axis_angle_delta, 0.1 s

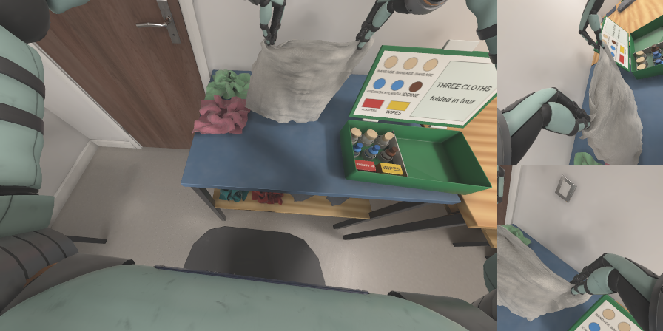R 598 -210 1126, 8 18 -98, 100 -2 8, 0, tips 11 36 105, 19 41 105, 1 41 106. L 602 3 1123, 5 -5 -100, -69 72 -8, 0, tips 14 -36 104, 18 -42 106, 3 -39 105. Base. Head 6 54. Camera 134 6 1341, 46 6 -88, 10 -99 -1

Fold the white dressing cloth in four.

right position: 2.1 -0.8 -0.2; rotation: -0.77 -0.63 -0.11 2.7; thumb: 0.5 2.6 -1.2; index: -0.4 -1.7 -0.9; middle: 0.3 -1.0 -0.5
left position: 2.1 -0.9 -0.2; rotation: -0.57 -0.71 0.40 1.8; thumb: 0.2 -2.6 -1.3; index: -0.3 2.0 -1.0; middle: 0.2 0.7 -0.5
base: 0.0 0.0 0.0
